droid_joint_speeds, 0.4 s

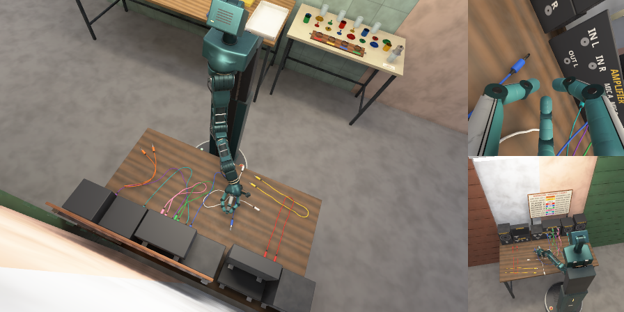R joints -35 1 101 18 -56 64, 499 262 75, 86 13 -49, 37 -82 44, 22, tips 0 -19 152, 17 10 152, -17 10 153. Torso joints 687. Base. Camera 870 305 1374, -47 -10 -88, -39 91 11

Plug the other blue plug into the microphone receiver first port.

[-0.10, 0.06, -0.21, 0.08, -0.01, -0.03, 0.85, 0.000, 0.000, 0.000, 0.000, 0.000, 0.000, 0.000, 0.000, 0.000, 0.000, 0.000, 0.000, 0.000]
